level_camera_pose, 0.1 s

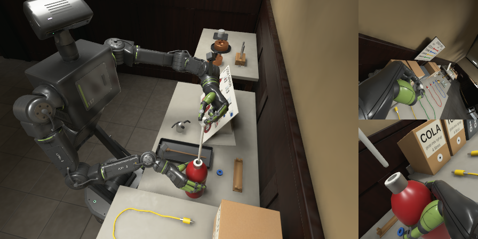R 86 824 453, 86 41 31, 34 -1 -94, 96, tips 15 -14 122, 21 109 122, 4 97 125, -13 97 121, -28 96 106. L 84 471 450, -59 19 -79, -81 -3 59, 0, tips 15 -35 124, 16 -56 126, 7 -45 62, -11 -43 56, -22 -41 51. Base. Camera 966, 1 72 69, 100 -1 0
R522706363586541531534499406096t500500500i500500500m500500500r500500500l500500500 L521618362441519421419497559000t500500500i500500500m500500500r500500500l500500500 B500500500

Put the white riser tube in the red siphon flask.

R521706364586541531534499406072t501530505i500486504m500494500r500502500l500503499 L521618363442519421419497558000t501486495i502514495r500500499l501501501
